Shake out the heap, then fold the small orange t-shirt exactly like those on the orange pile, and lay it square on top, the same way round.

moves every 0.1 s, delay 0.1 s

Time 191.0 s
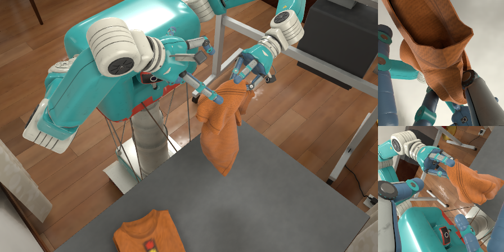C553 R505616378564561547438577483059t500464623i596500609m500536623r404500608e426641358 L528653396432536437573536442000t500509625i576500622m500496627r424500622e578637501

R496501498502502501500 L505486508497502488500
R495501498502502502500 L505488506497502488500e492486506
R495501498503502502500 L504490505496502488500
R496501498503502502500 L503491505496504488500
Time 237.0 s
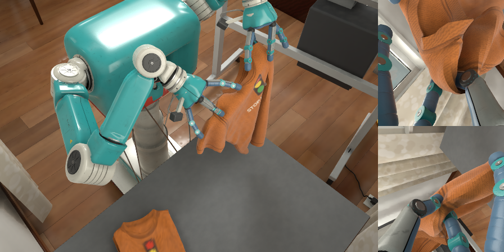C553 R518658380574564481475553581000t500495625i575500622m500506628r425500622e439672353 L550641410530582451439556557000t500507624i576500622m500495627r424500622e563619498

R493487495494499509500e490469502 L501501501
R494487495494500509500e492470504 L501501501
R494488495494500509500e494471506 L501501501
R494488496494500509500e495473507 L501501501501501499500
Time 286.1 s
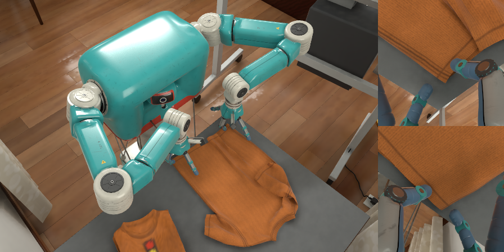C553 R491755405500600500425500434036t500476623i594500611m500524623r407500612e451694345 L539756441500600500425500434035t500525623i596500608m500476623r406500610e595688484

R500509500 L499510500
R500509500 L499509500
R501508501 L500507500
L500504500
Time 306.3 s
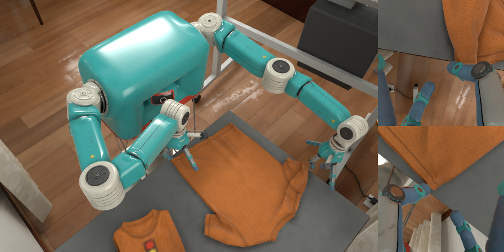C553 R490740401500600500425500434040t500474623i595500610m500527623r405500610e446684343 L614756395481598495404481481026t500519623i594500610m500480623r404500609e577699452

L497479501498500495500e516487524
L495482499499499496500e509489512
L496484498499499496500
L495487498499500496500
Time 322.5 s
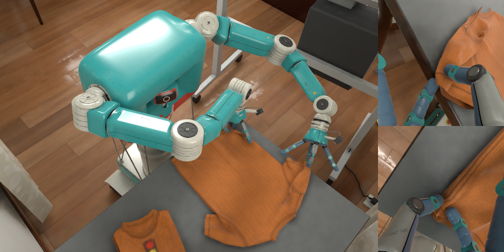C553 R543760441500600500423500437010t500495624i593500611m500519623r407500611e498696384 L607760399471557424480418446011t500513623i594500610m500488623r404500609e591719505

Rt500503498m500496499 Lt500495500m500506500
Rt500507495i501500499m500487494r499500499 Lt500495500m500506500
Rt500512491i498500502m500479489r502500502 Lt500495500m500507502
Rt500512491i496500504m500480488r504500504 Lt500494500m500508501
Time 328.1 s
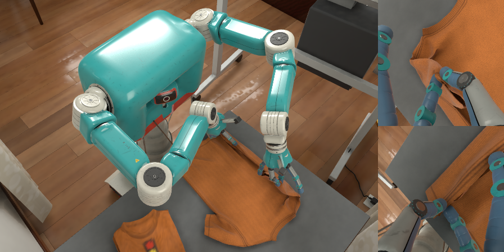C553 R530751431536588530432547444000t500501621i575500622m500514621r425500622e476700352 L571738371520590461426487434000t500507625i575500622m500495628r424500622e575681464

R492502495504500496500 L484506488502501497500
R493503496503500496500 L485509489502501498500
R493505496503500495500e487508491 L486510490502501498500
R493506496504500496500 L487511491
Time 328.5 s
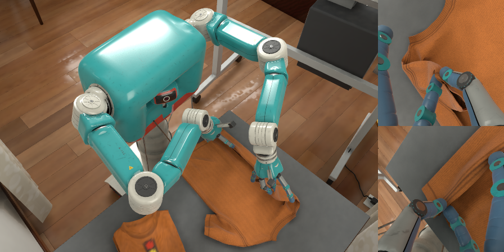C553 R527753429542584534435554447000t500500621i575500622m500513621r425500622e470704348 L564741366523590464425493434000t500507625i575500622m500495628r424500622e568682456

R493506497504500496500 L488511491501500499500
R495505497503500496500 L490511492501500499500
R495505498502500497500 L491510494501501498500
L495506497
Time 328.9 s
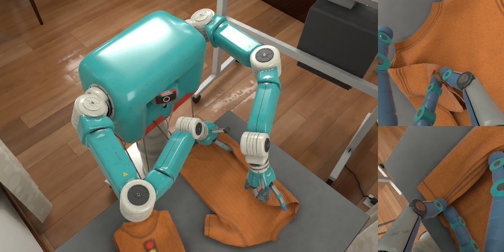C553 R525756427547579539438561450000t500500621i575500622m500513621r425500622e464708344 L560747362524591465424495435000t500507625i575500622m500495628r424500622e563686451

R498500500 L498501499
hold
hold
hold
L499499501500500503500
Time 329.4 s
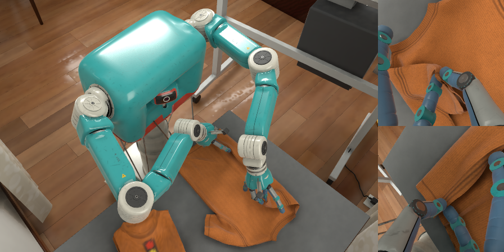C553 R524756427547579539439561450000t500500621i575500622m500513621r425500622e463710343 L559748361525590465424496435000t500507625i575500622m500495628r424500622e561687449

L498501500500501505500
L498502500500501506500
R499499500 L498502500500501507500
R498500500 L498503500500501507500
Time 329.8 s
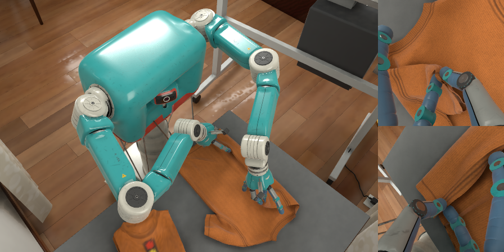C553 R525756427547579539439561450000t500500621i575500622m500513621r425500622e463710343 L558749361519592465424492436000t500507625i575500622m500495628r424500622e562689450

L497503500500502508500
L497503499499502508500
R499499500 L498504500499501508500
L497503500500501508500
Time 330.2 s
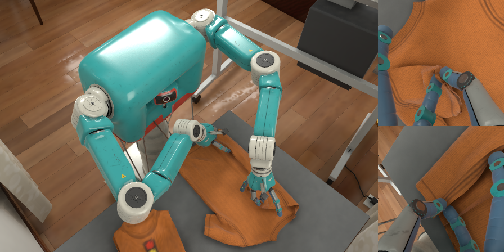C553 R524757427547579539439561450000t500500621i575500622m500513621r425500622e462710343 L557751361507593465424483437000t500507625i575500622m500495628r424500622e563692451

R498500500 L497503500500502508500
L497503499499502507500
L498503500499501507500
R499499501 L497503500500501506500
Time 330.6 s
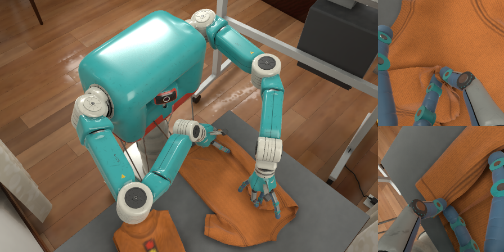C553 R524757427547579539439561450000t500500621i575500622m500513621r425500622e462710343 L556753360496593464425473439000t500507625i575500622m500495628r424500622e564696451

L498502500500501505500
L498500500500501503500
R499499500
hold
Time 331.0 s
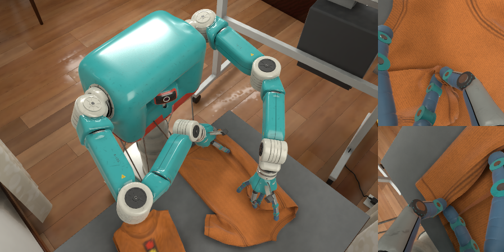C553 R524757427547579539439561450000t500500621i575500622m500513621r425500622e462710343 L555755360488593465427468440000t500507625i575500622m500495628r424500622e564698451

hold
Ri501500500 Lt500478486
Rt500505496i506500497m500488494r494500497 L500499501t500486490i505500497m500523486r495500497
Rt500490500i514500492m500499499r488500494 Lt500502496i514500492m500501495r488500493
R499498501t500480502i515500491m500507502r482500489 Lt500512498i515500491m500486496r485500491
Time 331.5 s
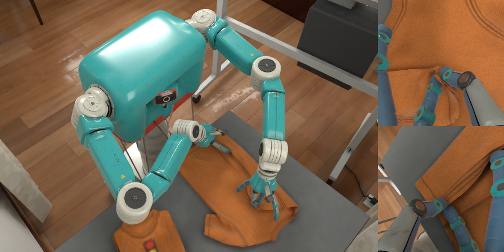C553 R524757426547579539439561450000t500499621i578500621m500513621r422500621e462710343 L555755360488593465427468440000t500508625i578500620m500495627r422500621e564698451

Rt500479502m500510503r485500489 Lt500514499i512500492m500482496r485500490
Rt500487502i508500493m500511504r492500493 Lt500512500i509500494m500482497r489500492
Rt500496500r495500496 Lt500505500i506500495m500491499
Rm500505501 Lt500501500i504500497m500497500
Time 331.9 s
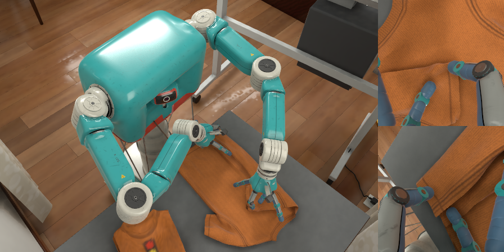C553 R523757427547579539439561450028t500479623i592500612m500519623r406500610e462710343 L555755360488593465427468440028t500521623i593500611m500480622r405500610e564698451

Ri504500496 Lm500500501
Rm500505501 L500498501i501500499
R499498500
L500498501
L500497501
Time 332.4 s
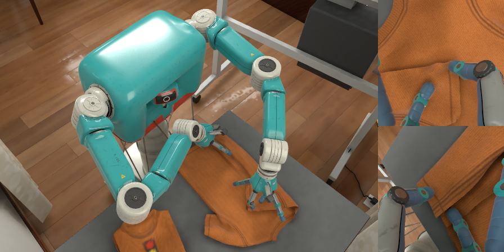C553 R523756427547579539439561450029t500479623i592500612m500521623r404500608e462710343 L555755361488593465427468440030t500522623i596500609m500479623r404500608e564698452

R499498500
L500498501
R500498500 L500498501
R500498500
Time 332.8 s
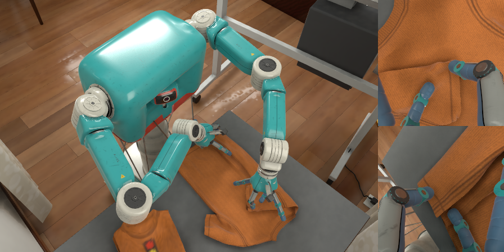C553 R523756426547579539439561450030t500479623i592500612m500522623r404500608e462710343 L555754361488593465427468440030t500522623i596500608m500479623r404500608e565698452

Rm500503501 L500498501
hold
Rm500502501
L499499501
Rm500501501
R498498500 L499499500
R495498497 L495498498
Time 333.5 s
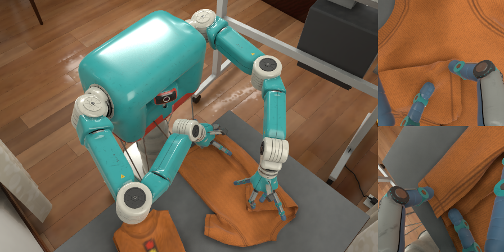C553 R523756426547579539439561450031t500479623i592500612m500523624r404500608e462710343 L556754361488593465427468440030t500522623i596500608m500479623r404500608e565698452

R492498494 L491497496
R490496493m500500501 L491496496
R490495492m500499500 L492496497
R491494493499500501500m500498499 L492495498
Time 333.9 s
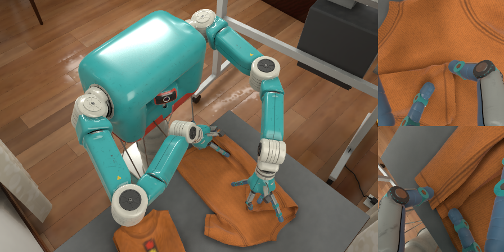C553 R521755424547579539439561450031t500479623i592500612m500523624r404500608e458709341 L553754360488593465427468440030t500522623i596500608m500479623r404500608e563698451

R491492493498500502500 L492493499
R492489493497500503500 L492490500
R493487492497500503500e497480497 L493488500
R494485493498500503500 L494487500
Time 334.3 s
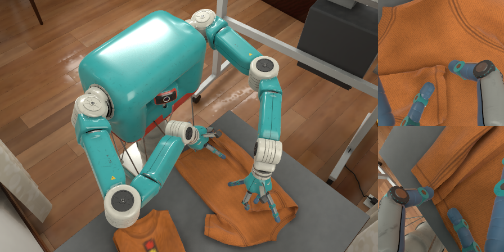C553 R517752420545581537437558449029t500479623i592500612m500521623r404500608e455705339 L550751359488593465427468440030t500522623i596500608m500479623r404500608e562696450

R494484493498500503500 L495486501
R496483494497500503500 L495485502
R497483495497500503500 L495483502
R498483496498500503500 L496484502
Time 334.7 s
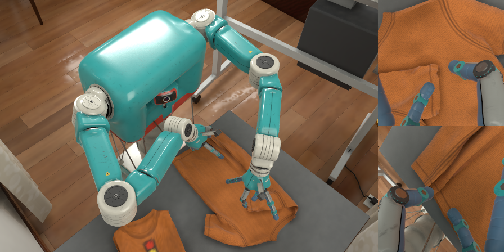C553 R515746417542584534435554447029t500479623i592500612m500521623r404500608e454696338 L548746359488593465427468440030t500522623i596500608m500479623r404500608e562693450

R499484497498500502500 L497486502
R500490498 L498491502
L499496501
hold
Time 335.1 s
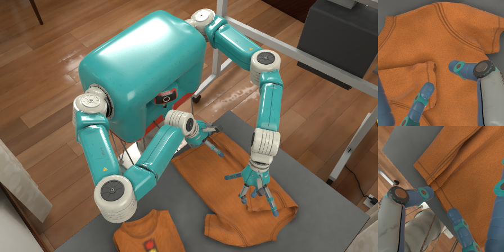C553 R514740416539587531433550445029t500479623i592500612m500521623r404500608e454691338 L547741360488593464427468440030t500522623i596500608m500479623r404500608e562690450

hold
R493497492499499502500t500498501m500501500 L498496511501500501500
R486495483497499503500 L496494520502500501500
R484494479496499504500t500499500 L495494524503500501500
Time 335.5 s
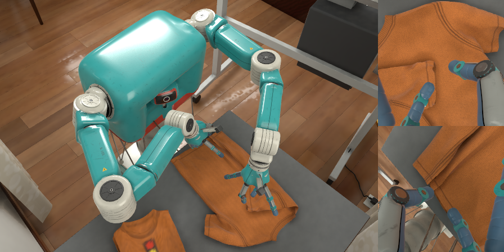C553 R513740414538587531433549445030t500479623i592500612m500521623r404500608e452691337 L546740361488593465427468440030t500522623i596500608m500479623r404500608e564689451

R484494478496499504500 L493494525503501501500
R485495476496499504500e477488494 L492495525504501501500
R486495474495498505500 L491495525504500501500
R487495473495498505500 L489495524504500501500
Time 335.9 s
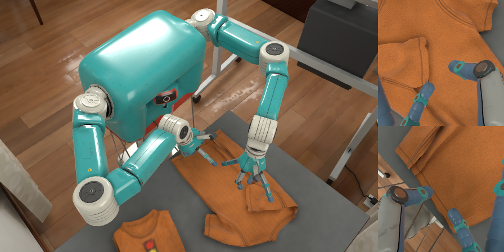C553 R506738404532591527431542441032t500478623i592500612m500522623r404500608e442686335 L544738372486594470427470439030t500522623i596500608m500479623r404500608e571686458

R488496472495499505500 L488496524504501501500
R490497471495499505500 L486496524504501501500
R492497471494498506500 L484497524504500501500
R495497472494498506500 L483498523504500501500
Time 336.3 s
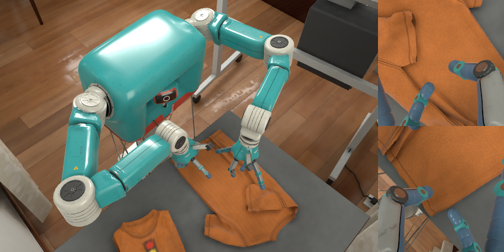C553 R501737391525595521429532437032t500478623i592500612m500522623r404500608e432683333 L539737382485596475427472438030t500522623i596500608m500479623r404500608e575684462

R497497473495499505500 L482498521505501500500
R500498472495498505500 L479499520505501499500
R502499472495498504500 L475500518504501498500
R506500470496498504500 L472502515504501497500
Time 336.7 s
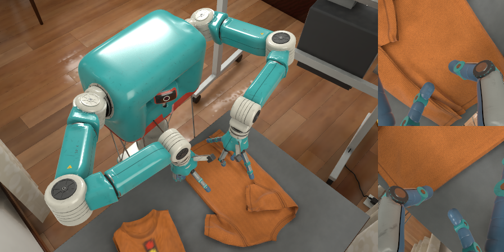C553 R500737379516598514429521433032t500478623i592500612m500522623r404500608e429681333 L531737392485597481426476437030t500522623i596500608m500479623r404500608e576682464

R508501468497497503500 L470503512504501497500
R511502466497497503500 L468504511504501497500e485492486
R513502466496497503500e508500501 L468504510504501497500
R514503468496497503500 L468505508504501497500
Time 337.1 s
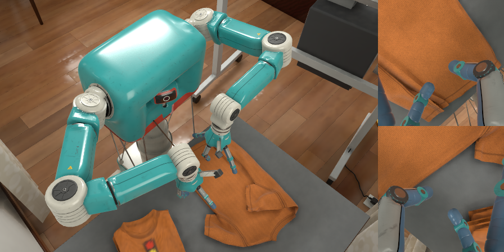C553 R503738364510599510431514429032t500478623i592500612m500522623r404500608e429683333 L519739397489599487425483436030t500522623i596500608m500479623r404500608e571679460

R515503469496498503500 L469506507504501498500
R515504472497498503500 L472506506504501498500
R515505476497498502500 L474507505504501497500
R514506480497498502500 L476508504503501497500
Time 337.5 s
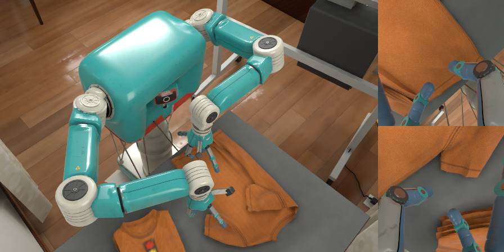C553 R509740350505600505433507426032t500478623i592500612m500522623r404500608e435684334 L506742401493600493423490437030t500522623i596500608m500479623r404500608e563678453

R513508483497498502500 L478510504503501498500
R512512487498498502500 L481513504502501498500
R512516490498498501500 L482515503502501497500
R511519491498498501500 L484515502502500497500
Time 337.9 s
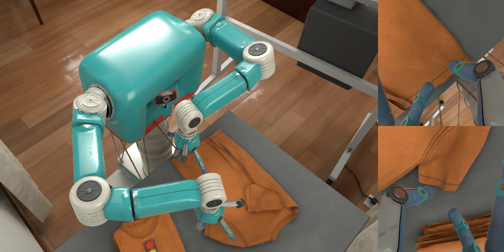C553 R515744343501600502435502424032t500478623i592500612m500522623r404500608e442686335 L497747402497600497422496438030t500522623i596500608m500479623r404500608e555679447

R509518493499498501500 L486513502502500498500
R506511497 L491508501
hold
hold
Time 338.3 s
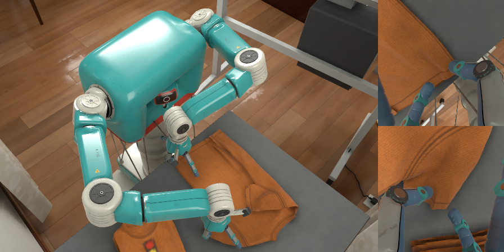C553 R519752339500600501437500422032t500478623i592500612m500522623r404500608e446691335 L491752403500600500422500438030t500522623i596500608m500479623r404500608e549682443

R499498500
hold
R499501499 L499501501
R498503498 L498504501
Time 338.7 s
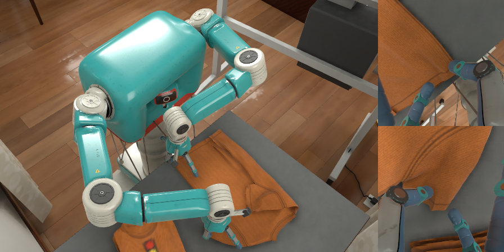C553 R519752339500600501437500422032t500478623i592500612m500522623r404500608e446691335 L491753403500600500422500438030t500522623i596500608m500479623r404500608e549682443

R498506498 L498506501
R498506498e501503500 L498506501e500509499
R498507498e500501500 L498506501e501509499
R498507499e500502500 L498506500e500507498
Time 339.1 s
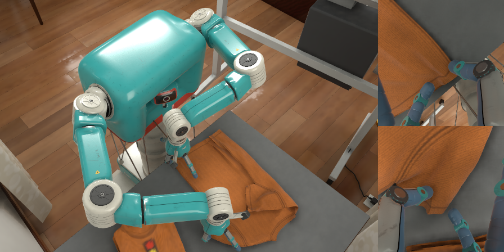C553 R519755338500600501437500422032t500478623i592500612m500522623r404500608e446692335 L491755403500600500422500438030t500522623i596500608m500479623r404500608e549684443

R498508499 L499507500
R500506500 L499506500
R500506501 L499506501
R499505501 L499505501
